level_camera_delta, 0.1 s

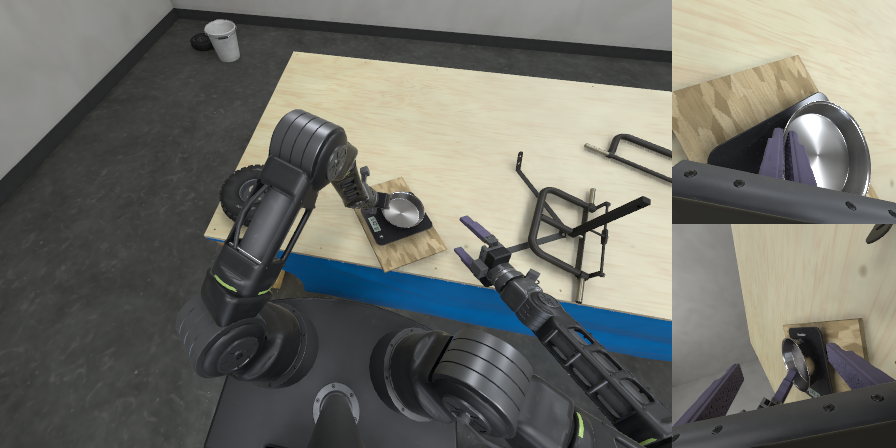R 368 685 339, -24 40 88, 15 91 -38, 110. L 171 784 520, 48 78 39, 86 -33 -39, 6. Camera 846, 0 87 49, 100 0 0

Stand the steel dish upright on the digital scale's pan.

R500500500 L500499500500500500525
